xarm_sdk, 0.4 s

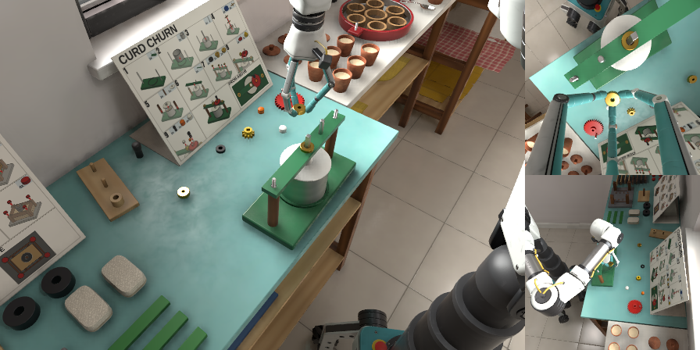R 383 -368 974, 1 0 -100, 100 0 1, 24, tips 0 -18 199, 16 9 199, -15 8 199. Base. Camera 370 333 1556, 9 -64 -76, -99 -14 0
arm.set_servo_cartesian([383.3, -368.2, 974.4, 179.6, -0.1, 89.8])
arm.set_gripper_position(115)
arm.move_thumb(0.0, -18.5, 198.6)
arm.move_index(16.1, 9.3, 199.1)
arm.move_middle(-15.5, 8.4, 199.3)
base.move(0.0, 0.0, 0.0)

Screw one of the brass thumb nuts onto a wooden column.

arm.set_servo_cartesian([308.8, -381.0, 1001.6, 180.1, -0.3, 100.7])
arm.set_gripper_position(44)
arm.move_thumb(0.0, -5.9, 194.7)
arm.move_index(-1.5, 0.0, 193.0)
arm.move_middle(2.6, -1.4, 192.3)
base.move(0.0, -0.2, 0.0)
